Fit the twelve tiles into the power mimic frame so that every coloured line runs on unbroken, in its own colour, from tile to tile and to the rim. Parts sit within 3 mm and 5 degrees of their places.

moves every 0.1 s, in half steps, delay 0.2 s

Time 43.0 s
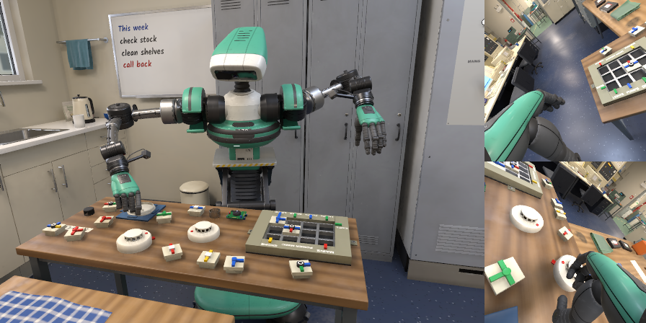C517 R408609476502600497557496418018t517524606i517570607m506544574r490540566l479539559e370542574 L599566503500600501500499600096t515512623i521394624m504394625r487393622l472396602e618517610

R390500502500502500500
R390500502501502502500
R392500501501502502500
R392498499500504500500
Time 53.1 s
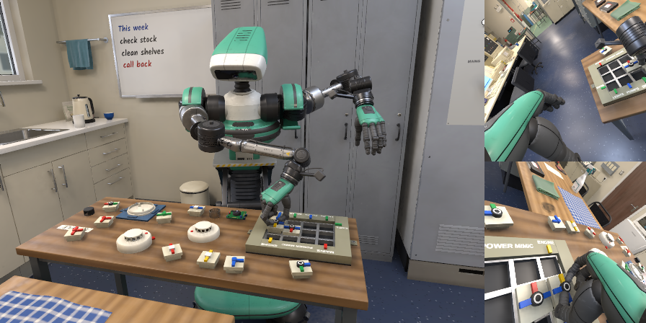C517 R522615465496600498414495450007t517530605i518561608m507544566r490542559l479540553e471555517 L599566503500600501500499600096t515512623i521394624m504394625r487393622l472396602e618517610

R502500506i501496499m500501500
R499500504501500502500t501503499r500500499l500501499
R496500499t500503499i501495499m500500499
R499500498
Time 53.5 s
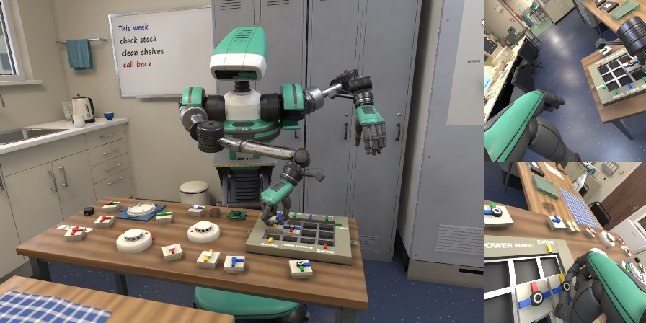C517 R522615465496600498414495450007t517531606i518561608m507544566r490542559l479540553e471555517 L599566503500600501500499600096t515512623i521394624m504394625r487393622l472396602e618517610

R506500498
R501502498i501495498m500500499r500501499
R495502497l500500499
R498504499t500503497i501494497m500501498
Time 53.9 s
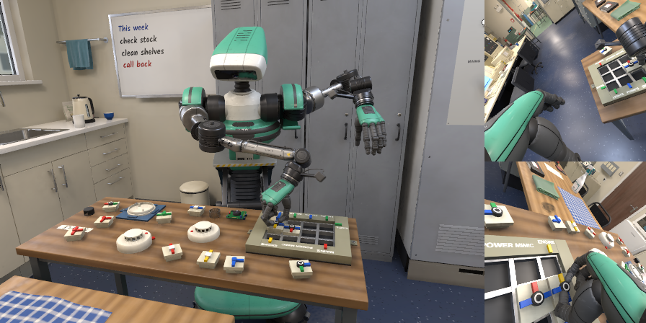C517 R522615465495600498414495450006t517531607i518561609m507544565r490542558l478541553e472555517 L599566503500600501500499600096t515512623i521394624m504394625r487393622l472396602e618517610

R501508502r499500499
R501512502t500504497
R499512502
Ri501493496r500501499
